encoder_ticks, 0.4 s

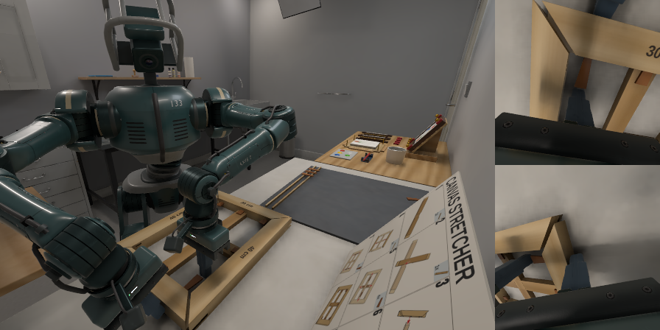R joints 84 21 -95 63 109 -76 9, 542 -70 23, -17 32 -93, 45 -81 -37, 0. L joints 92 16 -106 84 94 -75 6, 486 37 22, 0 0 -100, -88 -48 0, 0. Torso joints 305. Base. Camera 888 -43 422, -85 39 -35, 41 91 0
2998,2286,969,2760,3291,1178,2149,0,3095,2230,846,2998,3114,1193,2112,0,305,0,0,2048

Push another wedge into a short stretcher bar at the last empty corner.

2998,2287,969,2763,3290,1179,2151,0,3093,2218,850,2981,3116,1189,2106,0,305,0,0,2048
